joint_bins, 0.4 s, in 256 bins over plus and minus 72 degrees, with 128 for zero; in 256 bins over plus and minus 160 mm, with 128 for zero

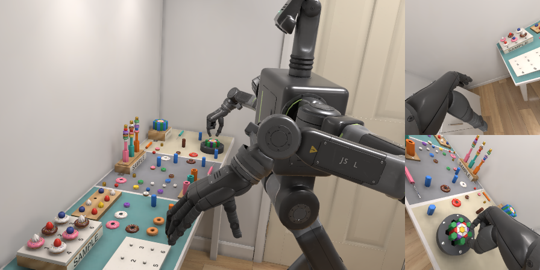R joints -35 56 63 47 93 -81 -84, 113 -754 880, 2 2 -100, 98 19 2, 10, tips 15 29 124, 15 65 125, 6 44 68, -10 41 63, -21 39 57. L joints 94 116 -80 133 87 -67 19, 276 438 1113, 0 0 -100, -100 0 0, 96, tips 15 12 123, 21 -106 124, 4 -106 125, -13 -107 122, -28 -104 102. Torso joints 368. Base. Camera 354 1010 1503, -10 -94 -33, -99 8 7

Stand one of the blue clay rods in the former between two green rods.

124 126 133 138 123 139 152 26 128 128 128 128 128 128 128 127 131 128 128 129 128 128 129 128 128 128 128 128 128 128 255 128 128 128 128 128 128 128 128 128 128 128 128 128 128 128 128 128 128 128
